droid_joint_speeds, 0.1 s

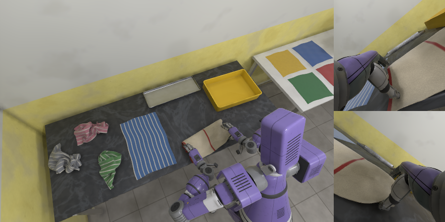R joints 88 44 -117 136 -25 -89 105, 411 -80 40, 49 7 -87, 86 12 50, 93, tips 16 -5 124, 21 102 125, 4 104 125, -13 105 122. L joints 19 67 -49 143 -37 -73 92, 377 228 40, 49 7 -87, -86 -12 -50, 92, tips 16 4 124, 21 -102 125, 4 -104 126, -12 -104 122. Torso joints 429. Base. Camera 98 532 1308, 45 -19 -87, -38 -92 0

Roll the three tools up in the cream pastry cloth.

[0.00, 0.00, 0.00, 0.00, 0.00, 0.00, 0.00, 0.00, -0.003, -0.020, 0.008, 0.000, 0.000, 0.000, 0.000, 0.000, 0.000, 0.000, 0.000, 0.000, 0.00, 0.00, 0.00, 0.00, 0.00, 0.00, 0.00, 0.02, 0.000, 0.000, 0.000, 0.000, 0.000, 0.000, 0.000, 0.000, 0.000, 0.000, 0.000, 0.000, 0.000, 0.000, 0.000, 0.00]
